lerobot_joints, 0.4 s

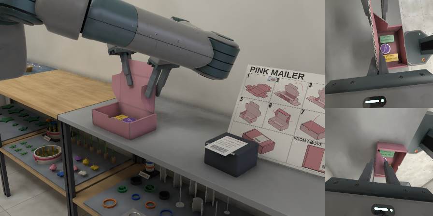R joints 66 34 -72 98 -94 80 -30, 597 -88 145, -8 37 -93, -100 0 8, 36. L joints 92 28 -108 94 107 -55 -31, 610 41 161, -8 -37 -92, -100 0 9, 2. Torso joints 761. Base. Camera -244 -877 492, 71 62 -33, 66 -75 1
{"right_j1.pos": 66.5, "right_j2.pos": 34.4, "right_j3.pos": -71.6, "right_j4.pos": 97.9, "right_j5.pos": -93.7, "right_j6.pos": 80.5, "right_j7.pos": -30.5, "right_grip.pos": 28, "left_j1.pos": 92.4, "left_j2.pos": 28.4, "left_j3.pos": -108.3, "left_j4.pos": 94.2, "left_j5.pos": 107.0, "left_j6.pos": -55.5, "left_j7.pos": -30.7, "left_grip.pos": 2, "t1.pos": 760.7, "forward.pos": 0.0, "left.pos": 0.0, "turn_left.pos": 0.0}

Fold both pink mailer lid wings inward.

{"right_j1.pos": 67.2, "right_j2.pos": 29.1, "right_j3.pos": -72.3, "right_j4.pos": 94.6, "right_j5.pos": -94.5, "right_j6.pos": 80.5, "right_j7.pos": -28.4, "right_grip.pos": 13, "left_j1.pos": 92.5, "left_j2.pos": 28.3, "left_j3.pos": -108.5, "left_j4.pos": 94.5, "left_j5.pos": 106.6, "left_j6.pos": -55.1, "left_j7.pos": -29.9, "left_grip.pos": 0, "t1.pos": 760.7, "forward.pos": 0.0, "left.pos": 0.1, "turn_left.pos": 0.0}
